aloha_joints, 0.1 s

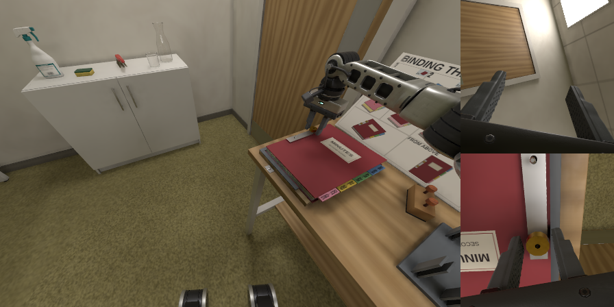R joints 83 38 -78 54 -99 92 -107, 579 -333 64, 0 0 -100, 84 54 0, 33. L joints 84 117 -93 126 63 52 -65, 352 383 389, 65 -43 62, -58 25 78, 70. Torso joints 338. Base. Camera 121 -5 413, 71 -4 -71, -6 -100 0
[1.470, 2.047, -1.625, 2.197, 1.101, 0.910, -1.137, 0.64, 1.444, 0.658, -1.368, 0.940, -1.729, 1.614, -1.873, 0.30, 0.338, 0.000, 0.000, 0.000]

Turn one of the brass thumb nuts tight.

[1.470, 2.047, -1.625, 2.197, 1.101, 0.910, -1.137, 0.64, 1.451, 0.662, -1.384, 0.944, -1.718, 1.606, -2.393, 0.30, 0.338, 0.000, 0.000, 0.000]
